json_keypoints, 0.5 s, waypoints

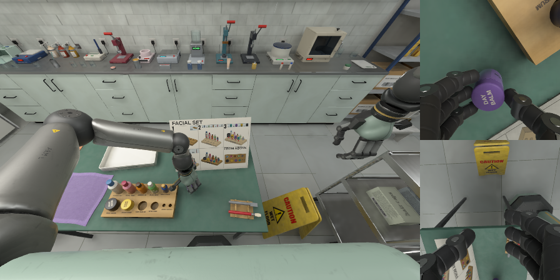R 410 -469 355, 1 0 -100, -100 -1 -1, 36, tips 0 -28 145, 23 26 146, 0 26 146, -23 26 146. L 418 93 55, 0 0 -100, 70 71 0, 36, tips 0 25 145, 23 -22 146, 0 -28 147, -23 -22 146. Base. Camera 132 -4 744, 64 -1 -77, -2 -100 0
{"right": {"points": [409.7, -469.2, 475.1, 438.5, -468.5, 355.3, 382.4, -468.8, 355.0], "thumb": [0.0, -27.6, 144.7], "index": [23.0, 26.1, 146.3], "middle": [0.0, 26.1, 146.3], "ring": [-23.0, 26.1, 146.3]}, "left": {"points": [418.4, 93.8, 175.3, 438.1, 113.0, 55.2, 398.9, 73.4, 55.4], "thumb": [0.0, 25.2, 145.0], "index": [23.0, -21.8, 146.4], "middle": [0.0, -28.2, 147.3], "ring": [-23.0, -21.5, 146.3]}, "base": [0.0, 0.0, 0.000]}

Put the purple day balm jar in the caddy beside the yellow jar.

{"right": {"points": [409.5, -469.3, 475.2, 438.3, -468.6, 355.4, 382.2, -468.9, 355.0], "thumb": [0.0, -27.6, 144.8], "index": [23.0, 26.4, 146.3], "middle": [0.0, 25.5, 146.5], "ring": [-23.0, 25.5, 146.5]}, "left": {"points": [388.7, 110.7, 227.6, 403.2, 124.9, 107.6, 374.3, 95.6, 107.7], "thumb": [0.0, 24.6, 145.2], "index": [23.0, -23.1, 146.8], "middle": [0.0, -23.8, 146.2], "ring": [-23.0, -23.1, 146.9]}, "base": [0.1, 0.0, 0.000]}
